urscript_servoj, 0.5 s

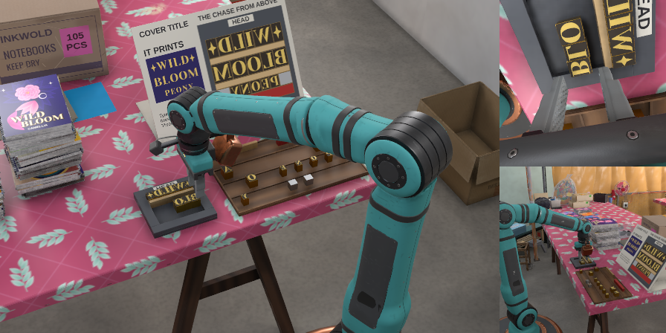R joints -26 -9 122 0 67 115, 493 208 60, 0 0 -100, 100 2 0, 35. Camera -857 647 1378, 69 -29 -66, -40 -92 -1
servoj([-0.4474, -0.1551, 2.1219, 0.0012, 1.1666, 2.0010])
rq_move(174)

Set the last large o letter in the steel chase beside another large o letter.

servoj([-0.2043, -0.2141, 2.1705, -0.0008, 1.1777, 1.7595])
